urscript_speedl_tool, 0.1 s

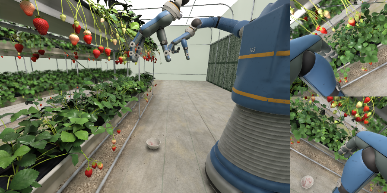R 287 -63 1241, 0 100 0, -98 0 18, 154, tips 26 -18 196, 41 167 199, 11 168 200, -18 64 107. L 33 -34 757, 0 100 0, 98 0 -18, 154, tips 26 17 196, 37 -167 198, 7 -168 200, -22 -169 194. Camera 866, 0 23 97, 100 -1 0

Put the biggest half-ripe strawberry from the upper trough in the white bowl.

speedl(in_tool([0.006, 0.003, 0.101, 0.00, 0.00, 0.00]), a=5) # right
rq_move(0) # right
set_thumb([0.000, 0.000, 0.000]) # right
set_index([0.000, 0.000, 0.000]) # right
set_middle([0.000, 0.000, 0.000]) # right
set_ring([0.000, 0.000, 0.000]) # right
speedl(in_tool([-0.002, -0.003, 0.098, 0.00, 0.00, 0.00]), a=5) # left
rq_move(0) # left
set_thumb([0.000, 0.000, 0.000]) # left
set_index([0.000, 0.000, 0.000]) # left
set_middle([0.000, 0.000, 0.000]) # left
set_ring([0.000, 0.000, 0.000]) # left
